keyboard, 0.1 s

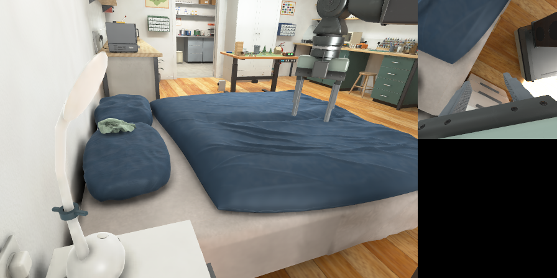R 280 197 598, -1 100 -2, 88 0 -47, 70. Camera 524, 2 43 90, 100 -4 0

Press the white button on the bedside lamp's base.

> a21 r1 s8 k1 e3 j1 x40
